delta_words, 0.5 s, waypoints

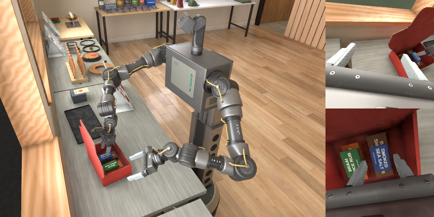R -317 1032 1035, -24 96 -15, -54 0 84, 63. L -120 854 748, -89 46 -3, -4 0 100, 110. Base. Camera 1125, 1 57 82, 100 -3 0

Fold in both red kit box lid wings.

R up 88 L up 88 tipaway 0 B500500500
